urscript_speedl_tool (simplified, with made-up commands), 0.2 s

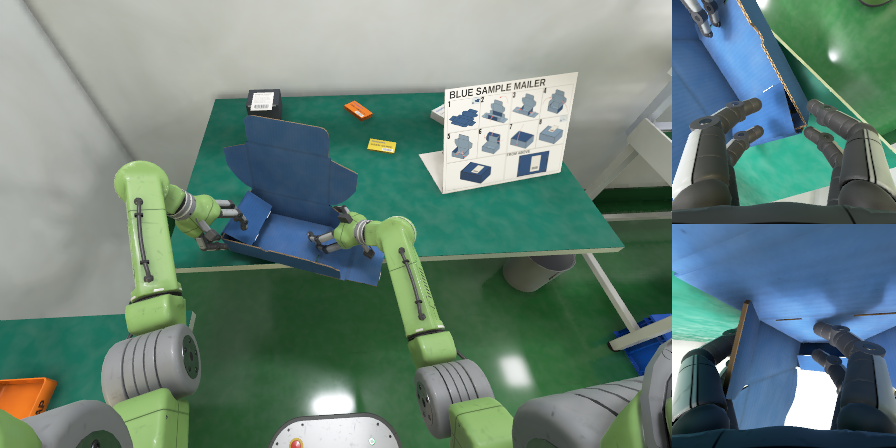R -31 691 505, -63 59 51, -58 8 -81, 68, tips 18 -43 147, 18 41 146, -18 43 147, -18 -45 147. L -263 626 446, 31 92 25, -70 40 -59, 50, tips 18 33 147, 18 -33 146, -18 -33 147, -18 33 147. Base. Camera 724, 0 80 60, 100 0 0

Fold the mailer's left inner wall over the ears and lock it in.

right: speedl(in_tool([0.027, 0.010, 0.013, 0.00, 0.00, 0.00]), a=5)
right: rq_move(112)
right: set_thumb([0.000, 0.000, 0.000])
right: set_index([0.000, 0.000, 0.000])
right: set_middle([0.000, 0.000, 0.000])
right: set_ring([0.000, 0.000, 0.000])
left: speedl(in_tool([-0.003, 0.002, -0.001, 0.00, 0.02, 0.03]), a=5)
left: rq_move(154)
left: set_thumb([0.000, 0.000, 0.000])
left: set_index([0.000, 0.000, 0.000])
left: set_middle([0.000, 0.000, 0.000])
left: set_ring([0.000, 0.000, 0.000])
set_base([0.000, 0.000, 0.00])
